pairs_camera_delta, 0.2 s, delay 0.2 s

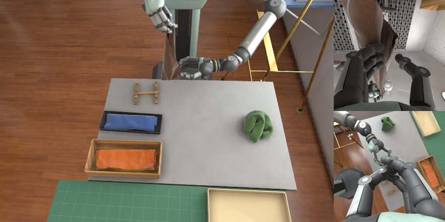R 13 -335 993, 54 71 46, -39 69 -61, 0, tips 0 -2 144, 23 -8 143, 0 11 149, -23 -5 143. L 69 -192 1160, -99 13 -3, 13 83 -55, 24, tips 0 22 145, 23 -20 146, 0 -19 147, -23 -20 146. Base. Camera 1870, -4 -54 -84

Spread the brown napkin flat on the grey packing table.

R: position x=+0 y=+0 z=+0 thumb thumb_x=+0 thumb_y=+12 thumb_z=-7 index index_x=+0 index_y=+0 index_z=+0 middle middle_x=+0 middle_y=-17 middle_z=-7 ring ring_x=+0 ring_y=+0 ring_z=+0 | L: position x=+0 y=+0 z=+0 grip=-15 thumb thumb_x=+0 thumb_y=-8 thumb_z=+0 index index_x=+0 index_y=+6 index_z=+0 middle middle_x=+0 middle_y=+8 middle_z=+0 ring ring_x=+0 ring_y=+8 ring_z=+0 | base forward=+0 left=+0 turn_left=+0.0
